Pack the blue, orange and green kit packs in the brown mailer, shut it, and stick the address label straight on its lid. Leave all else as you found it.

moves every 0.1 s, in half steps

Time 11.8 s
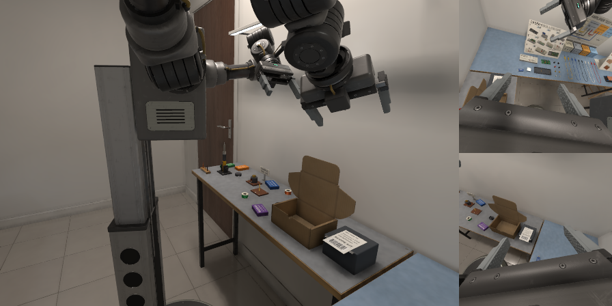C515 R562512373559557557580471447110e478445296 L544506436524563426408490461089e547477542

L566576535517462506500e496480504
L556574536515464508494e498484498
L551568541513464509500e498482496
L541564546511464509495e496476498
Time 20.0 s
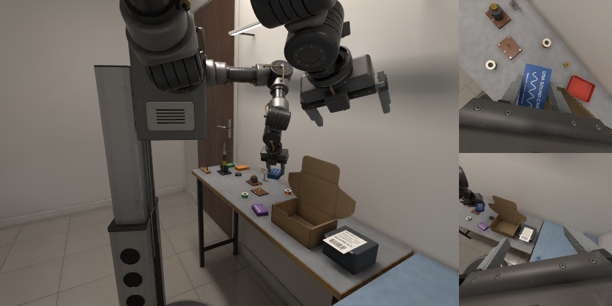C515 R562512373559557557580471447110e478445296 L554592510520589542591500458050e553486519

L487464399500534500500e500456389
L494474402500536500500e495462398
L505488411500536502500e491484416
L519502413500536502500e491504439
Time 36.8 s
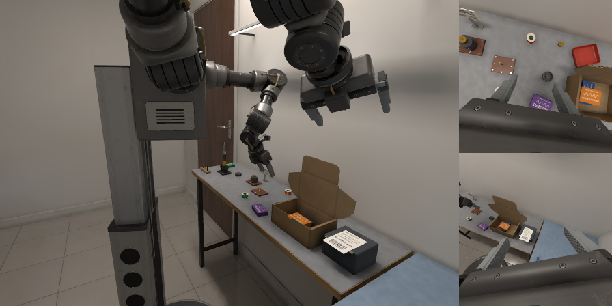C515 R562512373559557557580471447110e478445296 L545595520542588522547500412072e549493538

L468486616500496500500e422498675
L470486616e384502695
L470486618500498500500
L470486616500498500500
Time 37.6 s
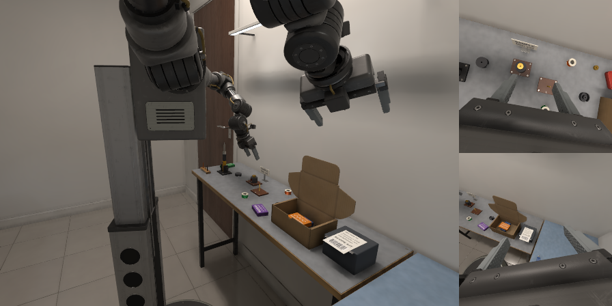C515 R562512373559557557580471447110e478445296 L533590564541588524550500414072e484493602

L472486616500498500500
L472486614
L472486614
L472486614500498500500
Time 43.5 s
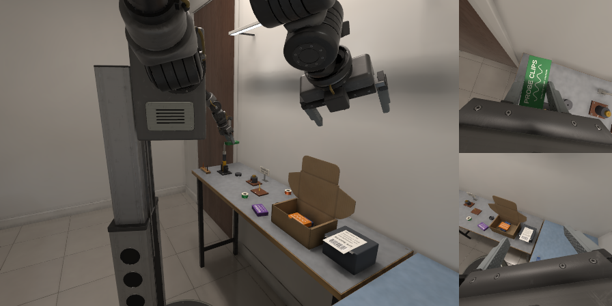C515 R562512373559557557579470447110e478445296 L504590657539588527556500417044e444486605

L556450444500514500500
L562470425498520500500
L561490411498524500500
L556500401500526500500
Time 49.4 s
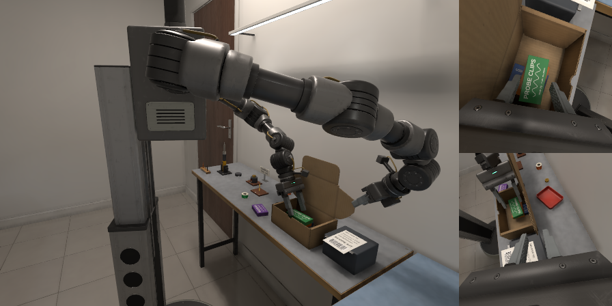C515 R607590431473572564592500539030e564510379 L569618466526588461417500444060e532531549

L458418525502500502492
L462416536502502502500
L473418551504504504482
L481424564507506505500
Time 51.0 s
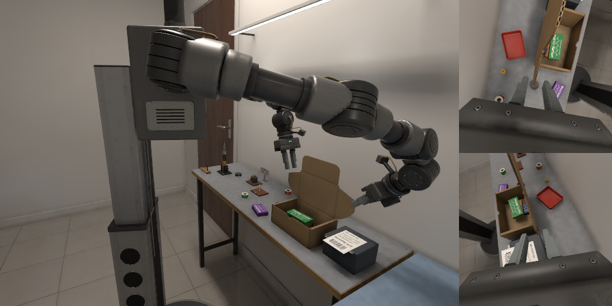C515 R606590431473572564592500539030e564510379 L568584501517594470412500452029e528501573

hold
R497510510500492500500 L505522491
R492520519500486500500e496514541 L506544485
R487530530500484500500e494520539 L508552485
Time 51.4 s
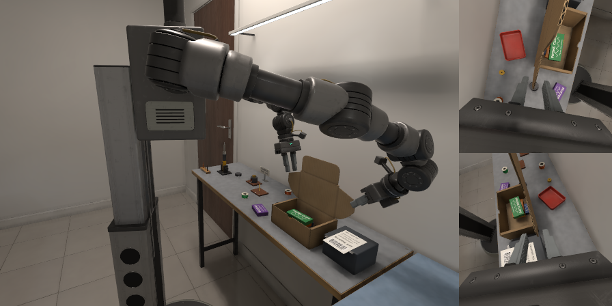C515 R606591432471572563591500542030e563511384 L569587500517594470412500452029e529504571

R487532530500488500500e493522529 L507542489
R485530528e491524525 L503524492
R488524519500500500469 L500508496500500500470
R493516513 L500500498
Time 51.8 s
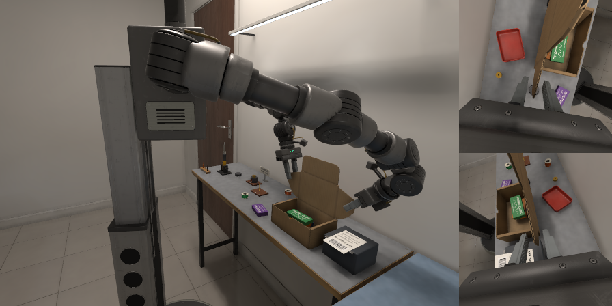C515 R603598438466572561588500548030e562515389 L570594498516594470412500452029e530508569

R497508506 L500502498
R498504502 L500504500
L502504500
R498502500
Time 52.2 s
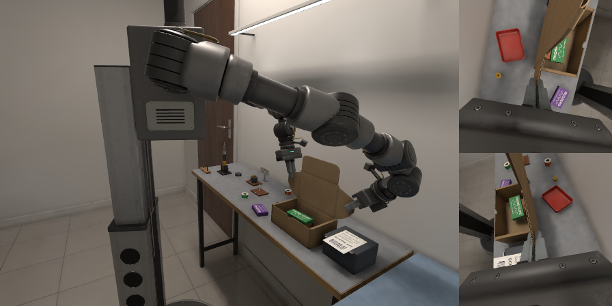C515 R603599439467572561588500548002e561516390 L570594498516594470412500452002e530508569

hold
hold
hold
R496504498500510500500e508490463 L498502496500490500500
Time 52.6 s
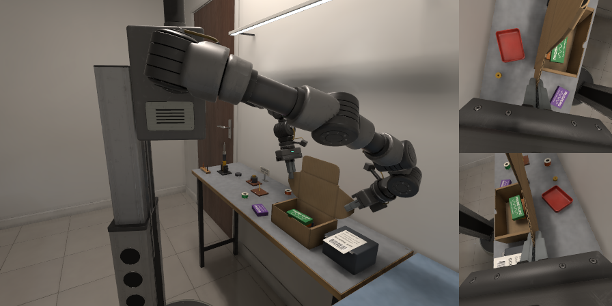C515 R603599439467572561588500547002e561516389 L570594498517594470413500451002e530508569

R492504497500520500500e508484421 L493502495500478500500
R487504495500530500500 L491502491500468500500
R485504496500536500500 L491502489500464500500
R484504498502538502500 L491502489500462500500
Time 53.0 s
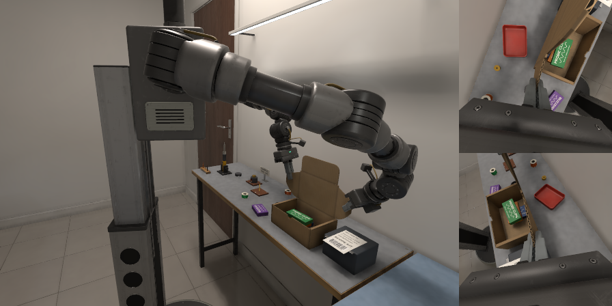C515 R601599438480573566595500530002e562514370 L568594497522594474423500436002e529510569

R486504498502538502500 L493502489500462500500
R484504500502538502500 L493502489498460502500
R484504500502538502500 L493502487498462502500
R484504502502538502500e463538440 L493502487500462502500
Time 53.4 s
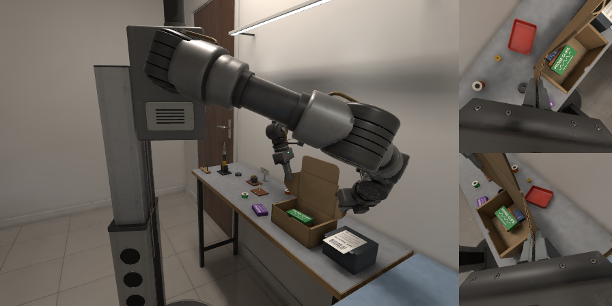C515 R597599438500573569600499501002e556519353 L566594495529594481446500416002e531512566

R484504502502538502500 L494502485500462500500
R486502503502538502500 L497502486500462502500e524500463
R486502503502538502500 L496502484500462502500e528498459
R487502505502538502500 L496502484500460502500
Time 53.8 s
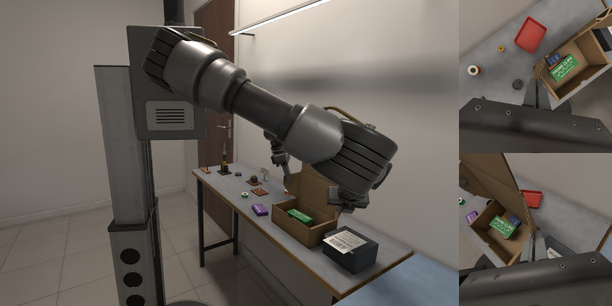C515 R595599438519572566596499473002e550525344 L565594492534594490471501404002e535513559

R487502505502538500500 L496502484500460502500
R487502507502538502500 L498502484498462502500e529490451
R487502507502538502500 L498502484498462502500e532478446
R489502509502538502500 L498502484498462502500e536466440
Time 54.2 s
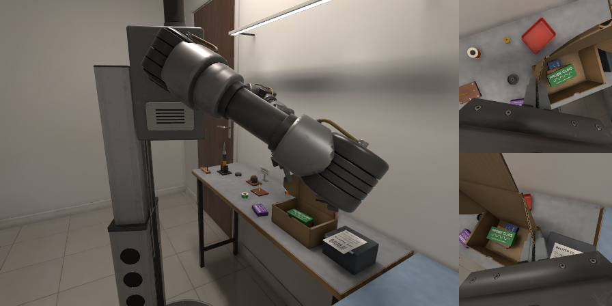C515 R592599439536572559586500448002e545531341 L565595489535593499498500400002e541511549

R489502509500536500500 L498502484500464502500e534468440
R489502509500536500500 L500502486500462502500e530470438
R489502511500536500500 L502502486498462502500e524474439
R491502511500538502500 L502502486498462502500e522472439
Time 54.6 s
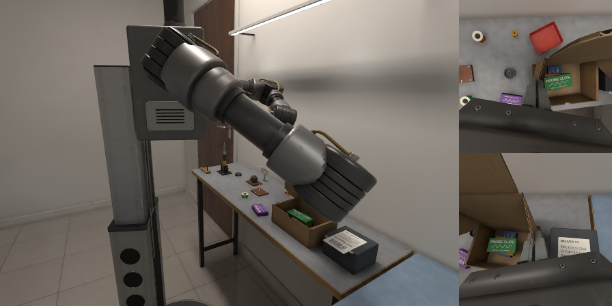C515 R590599441551572548569499428002e543536343 L565595486534594508524500403002e548505536

R491502513500538502500 L502502486498462502500e520470440
R493502513500538500500 L505502487500462502500e518470442
R493502513500536500500 L505502487500464502511e514472444
R495502513500532500500 L505502489498468502500e509474453
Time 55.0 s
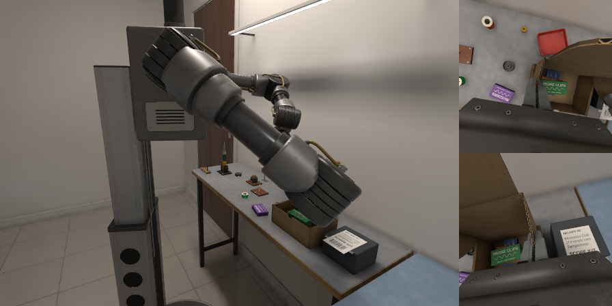C515 R588599443560572535550500413002e542542350 L566595484531594516546500411002e551499524

R497502510502526500500 L503502490498474502512e508472459
R495506507505516491500 L498504484500492498500e505476457
R488510503510506483500 L492506479501508494505e503484457
R486514498512500477500 L486508477503518494500e502492462
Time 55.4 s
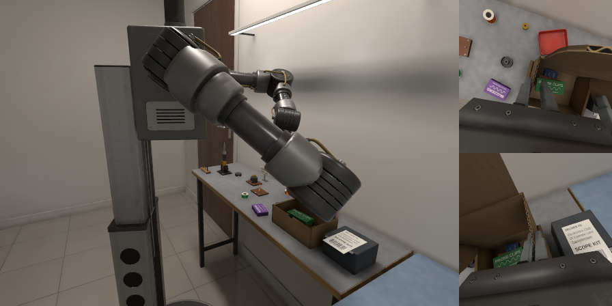C515 R587600444569567529538501407002e543542354 L566596481531593519553499415020e553494515

R487516493512498477500 L482510482503520494500
R489516491513498474500 L482512484503520492506
R487520493515498470500e493528543 L478516484503522492500
R485520494515500468500e464562536 L476520482503526490500
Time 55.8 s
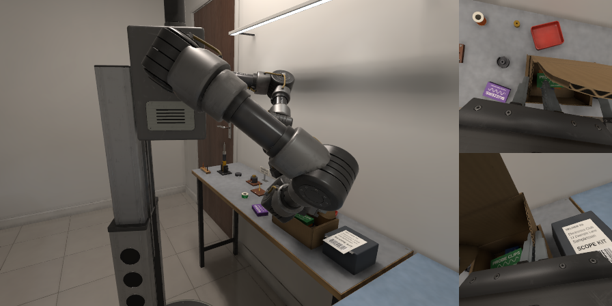C515 R585603443581546537539504408002e547540360 L561599477539591516538499408027e552496510

R485522492516500466500e440580526 L476524482505528489500
R485522492516500466500e431578517 L476526482505526489500
R489518495513500470500e433570513 L481524488503522492500
R492514497510500477500e443554510 L481512492501518494500
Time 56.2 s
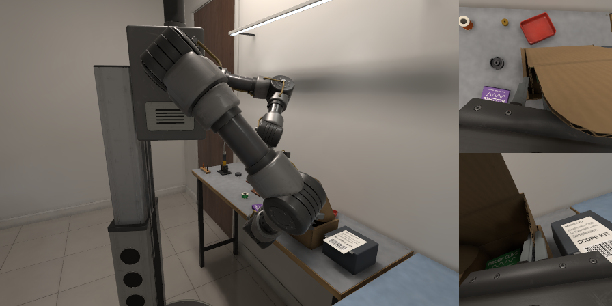C515 R582607441588524540540507409002e534555364 L557604474548587511522500402027e551502504

R496508500504500485500 L475480495502510496500
L468452499500508498500
L463440512500514500500e506446485
L465446530502524502500e508434499
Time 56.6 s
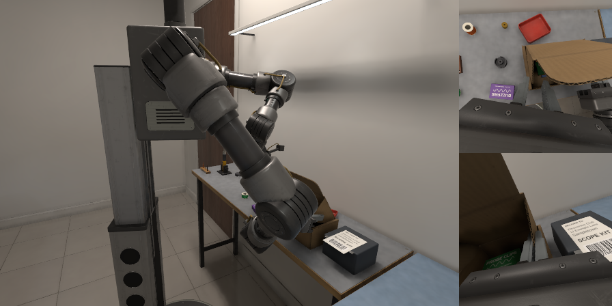C515 R582608441589520541540506409002e530559364 L551596475549587507515500401026e552497501

L466454544502532502503e507444525
L471460549500534502500e507462564
L479460549500536502500e503474600
L490458541502536504500e496480635
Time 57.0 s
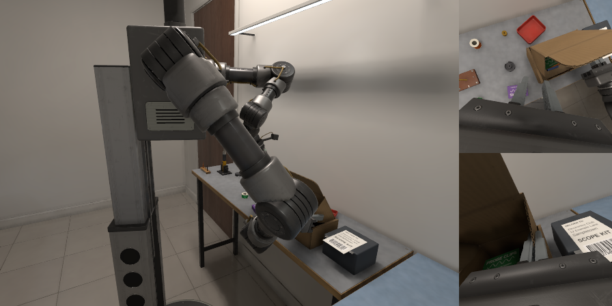C515 R582608441589520541541506409002e530559364 L545587483549587496491501400029e553488512

L505456530502538504500e481480665
L518452518500538502500e466480673
R500500500 L531450509500538502500e457484660
L540450498500538502500e452484630
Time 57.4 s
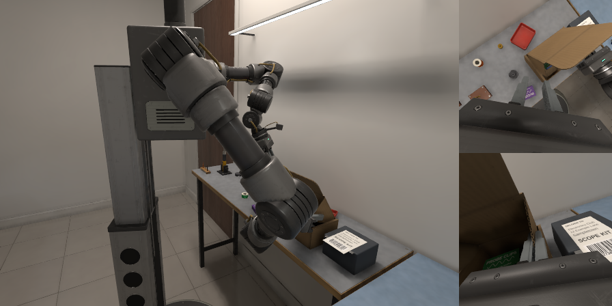C515 R582608441589520541541506409002e530559364 L549576488544588484462502408029e547484543

L545458485500538502500
L547470473498538502512
L548480463498538502500
L548490457500538502517
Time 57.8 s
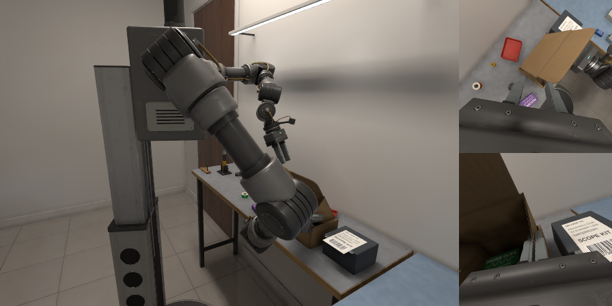C515 R582608441589520541541506409002e530559364 L559571482537589473439501421048e541483558

L547500451500538502500
L548504445500538502510
L546506443500538502500
L545506447500536500507e520500462
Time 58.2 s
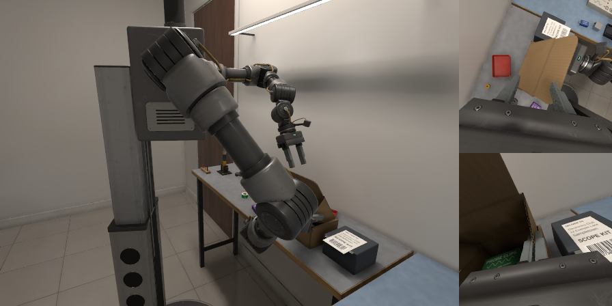C515 R582608441589520541541506409002e530559364 L569572471526590465420500440067e543485553

L538506456500530500500e518502464
L529504467500522500500e515504470
L514504480500512500500
L507500491
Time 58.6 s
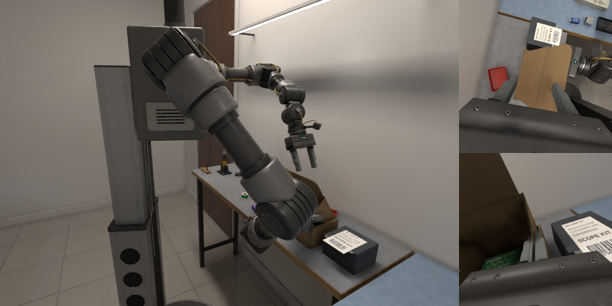C515 R582608441589520541541506409002e530559364 L574573465521590462412500452068e546485547

hold
L500500500500500500500
L500500500
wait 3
L491508495
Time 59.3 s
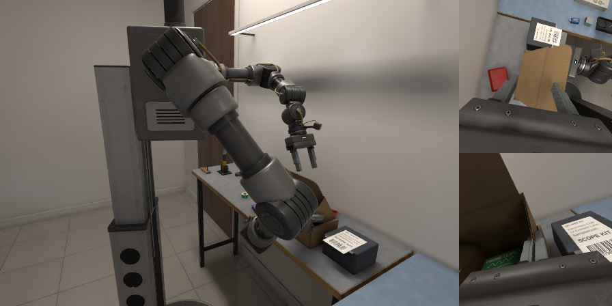C515 R582608441589520541541506409002e530559364 L574572465521590462412500452068e546485547

L485518490500502500500
L476526486
L474530487
L472538487
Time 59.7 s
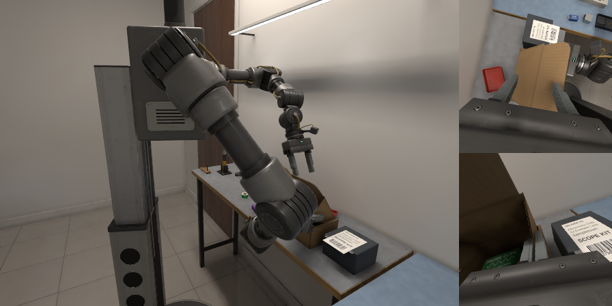C515 R582608441589520541541506409002e530559364 L571576463521590462412500452068e546489545

L477546490
L483552494
L492552497
L502548502
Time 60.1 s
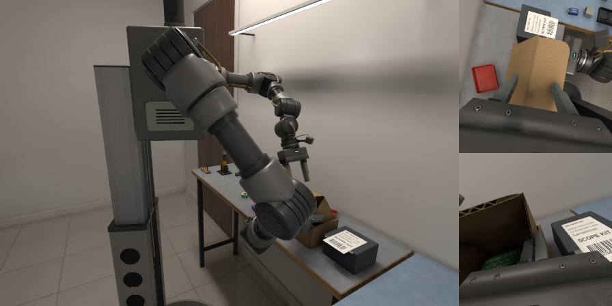C515 R582608441589519541541506409002e530559365 L567585461521590461412500453069e546496544

L509544507
L513540509
L511534509
L507524505
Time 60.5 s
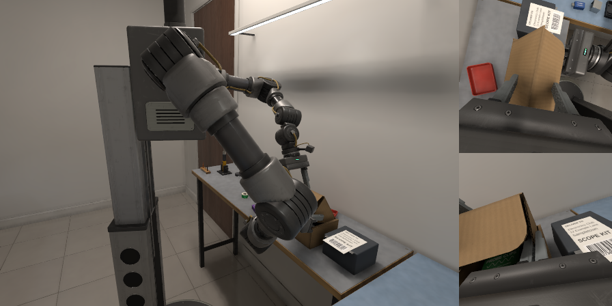C515 R582608441589520541541506409002e530559365 L568593462521590461412500453068e546502544

hold
L502504502
hold
hold
R500500500500500500524 L502502502500500500490
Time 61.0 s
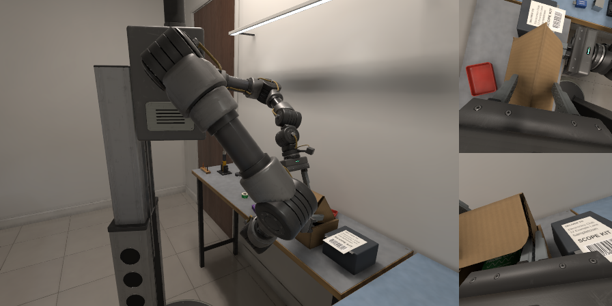C515 R582608441589520541540506409002e530559365 L568595462520590461412500453069e546503543

hold
hold
hold
R498500500 L500500502502500498497
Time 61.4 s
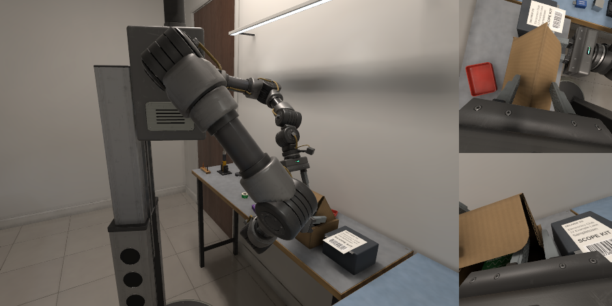C515 R582608441589520541540506409026e530559364 L568595462520590461412499453060e545503544

hold
R483500492e485508490
R456500481e461522472 L500502500
R428500467e435534455
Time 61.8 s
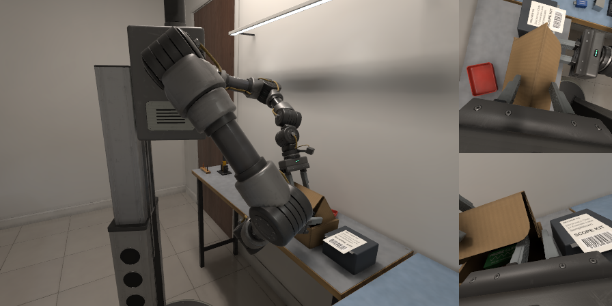C515 R576608439589520541540506409026e527561362 L569595462521590461412500453058e546503543

R413500459502500500500e413538443
R423502458510500503500e415530443 L498508500503498494500
R456504464521502506500e436516450 L496522498508498483500e506510479
R487506471531502509500e455506459 L494530497515500474495e509518467
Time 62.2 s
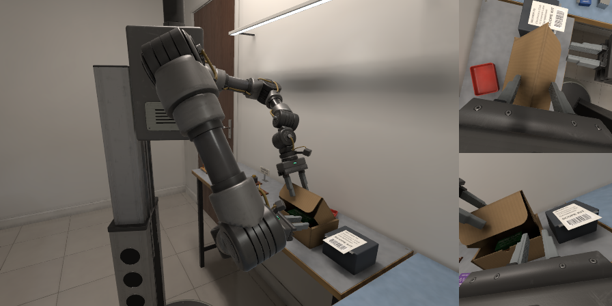C515 R563608431589519542539516409026e512566351 L568597462528589465413509452057e546504542

R503508474536502512500e462502462 L494530497519500468500e508524459
R509508473538502514500 L494528497518500466490e505532455
R509508475538502514500 L493526495518500466500e505534451
R507506475538502514500 L493524495519500468500e504534447
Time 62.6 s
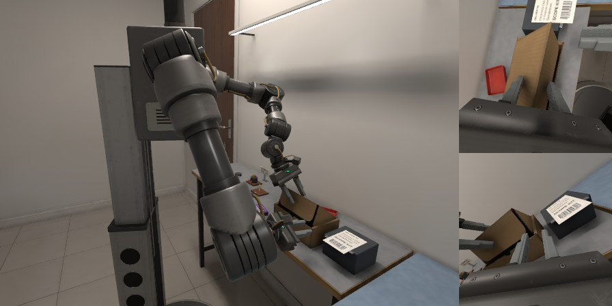C515 R565610426588516545535543417026e507566344 L566602461549584476418535455049e547509534

R507506475538502514500 L494524497517500470500
R507508475538502514500 L494524497513500472500
R509508475538502514500 L494522497512500477500
R506506481527502511500 L496514498508500485500
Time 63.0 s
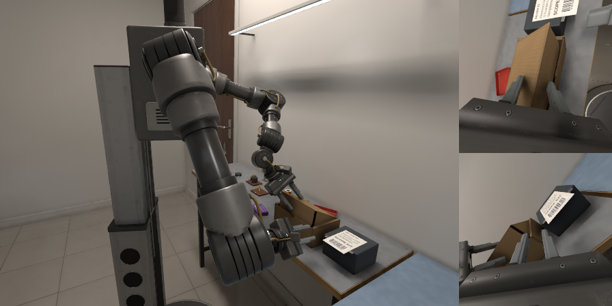C515 R567611420587512548528567431026e505565340 L565606460563576484426553459049e547516525

R503502492515502506500
R500500498504500502500 L500502500
hold
hold
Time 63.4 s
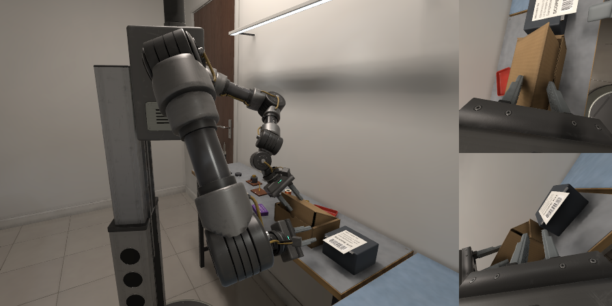C515 R567611420587512548527569433026e504565340 L565607460564575485426554460049e547518523

R504502496508500503500 L492508497493502513513
R505502487519502506500 L483512492487504528523
R506504481527502509500 L479516490482504534500
R506506479532502513500 L481518492482502536510
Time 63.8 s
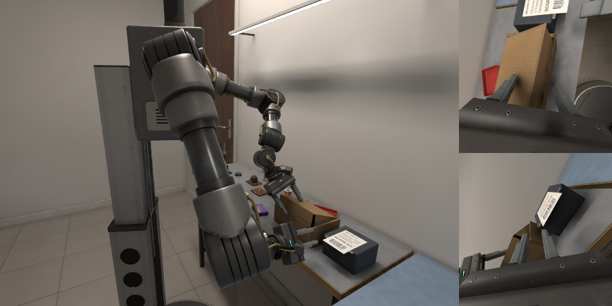C515 R568612417587509549523579444026e503565339 L562609458550583476418537457075e547515527

R508506477532502513500 L483520492482500536500
R508506477532502513500 L487518493482500536500
R508506477534502513500 L492518497482500536500
R508506477534502513500 L496514498483500532500
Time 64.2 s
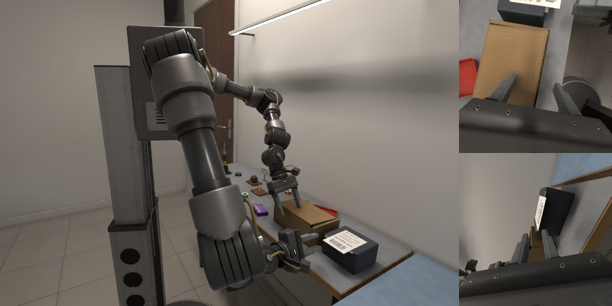C515 R569613412587506549514592464026e501565337 L560613457528589465412510454075e545515534

R508506477534502513500e494502499 L500510500488500523500
R508506477534502513500e496502500 L500502502492500515497
R508504477534502513500 L504478504497498506500
R508504477531502511500 L515456506500494502470
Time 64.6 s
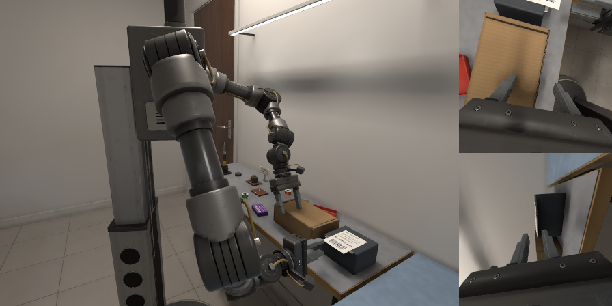C515 R571614408587502549505599487026e500565337 L560610458520590461412500453068e545514538

R506504481527502509500 L540450518500484500500e511454507
R502504486521502508500 L564462531500472500460e507462509
R503502492513502507500 L579468542502466502472e503470512
R502502496 L581472542502466502474e503476508
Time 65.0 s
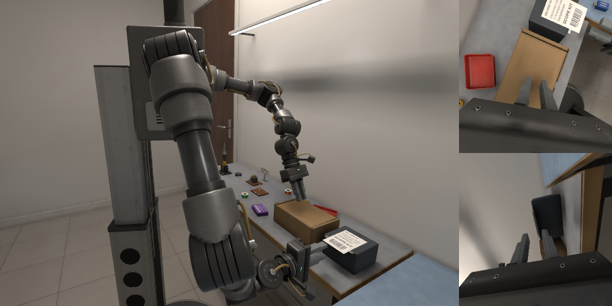C515 R572615405588500548500600500026e498566337 L573602464527590466422500437012e546506540

R502500498502500500500 L570474535502470500500
L553482526502476500495
L534486516500486500500
L515494508500494500500
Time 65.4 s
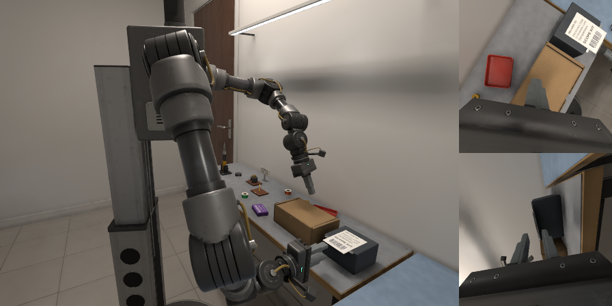C515 R572615405587500548500600500026e498566337 L583599469531591471432500427000e547503541

L504498504
hold
hold
hold
R511500507
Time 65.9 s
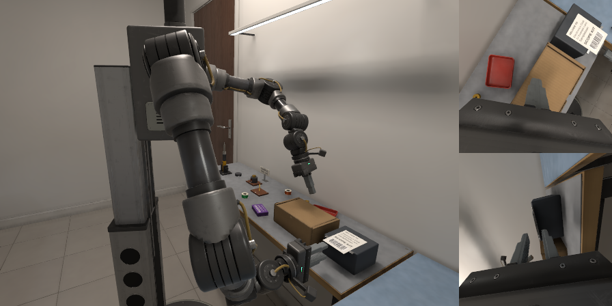C515 R572615405588500548500600500026e498566337 L583599470531591471432500427000e547503541

R524500516
R536500520
R541502522
R536502520
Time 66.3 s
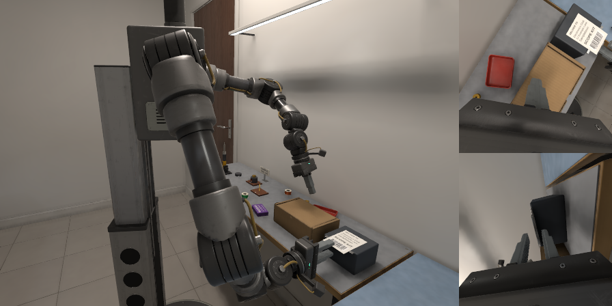C515 R578615408587500548500600500026e501567341 L583599470531591471432500427000e547503541

R526500513500502502474
R513498507
R502496504500500500500
R498496502
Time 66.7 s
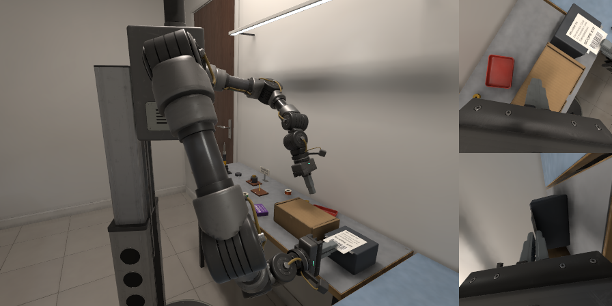C515 R582615410588500548500600500000e503567343 L583599470531591471432500427000e547503541

R500496500
R500496500
hold
hold
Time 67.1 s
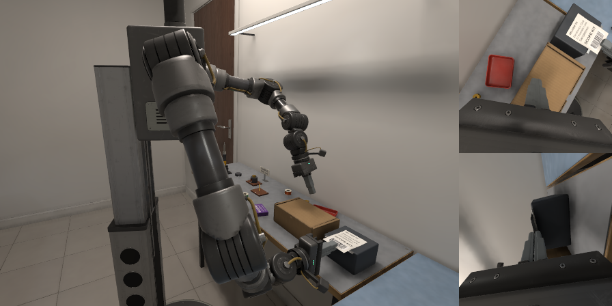C515 R582614410588500548500600500000e503567343 L583599470531591471432500427000e547503541

R496478498
R494454497
R488440503
R484442518e513480472
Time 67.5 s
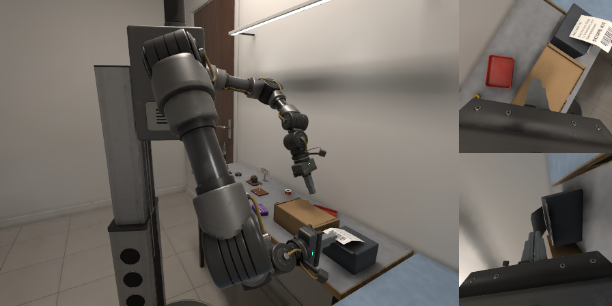C515 R580606411588500548500600500000e504564337 L583599469531591471432500427000e547503541

R479460547
R475482571
R471496590
R470502594500502500500
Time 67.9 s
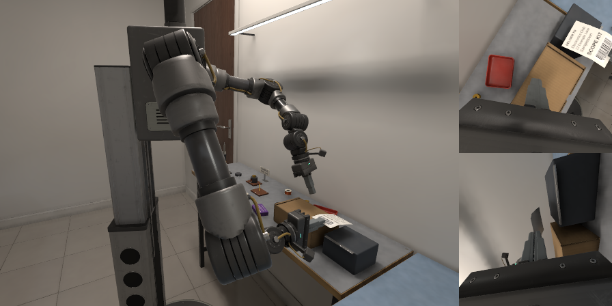C515 R576602423588500548500600500000e504566342 L583599470531591471432500427000e547503541

R468504596
R468502598e491532581
R470502594e493528581
R470504596e489526584
